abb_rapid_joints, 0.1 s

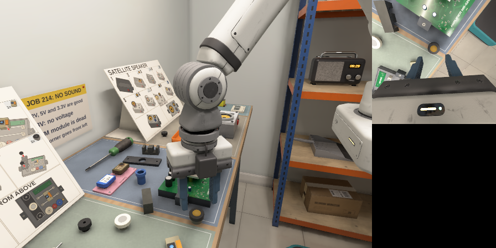R joints -43 49 90 1 41 96, 497 410 66, -1 0 -100, -80 -60 0, 50. Torso joints 592. Base. Camera 397 748 357, 32 -88 -35, -94 -34 -1
MoveAbsJ [-43.0,49.3,89.7,0.5,41.0,96.0], vmax, fine, tool0;
g_MoveTo 50.1;
Set_torso [591.8];
Set_base [0.0,0.0,0.0];

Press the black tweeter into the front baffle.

MoveAbsJ [-43.0,49.3,89.9,0.6,40.9,95.9], vmax, fine, tool0;
Set_base [0.3,0.0,0.0];
